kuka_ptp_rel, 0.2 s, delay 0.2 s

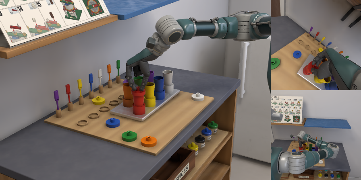R joints 68 46 -72 110 49 -74 61, 563 -90 121, -3 9 -100, 100 7 -3, 9, tips 15 32 124, 23 55 125, 6 56 124, -10 43 56, -22 42 51. Torso joints 691. Base. Camera -54 961 613, 47 -79 -38, -86 -50 -2

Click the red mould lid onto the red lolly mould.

PTP_REL {A1 0.58, A2 -4.67, A3 -1.02, A4 0.26, A5 -3.49, A6 -3.75, A7 3.20}
GRIP(16.0)
SET_thumb({thumb_x -0.1, thumb_y -2.5, thumb_z 0.1})
SET_index({index_x 0.1, index_y 3.4, index_z 0.1})
SET_middle({middle_x 0.0, middle_y 2.8, middle_z 0.2})
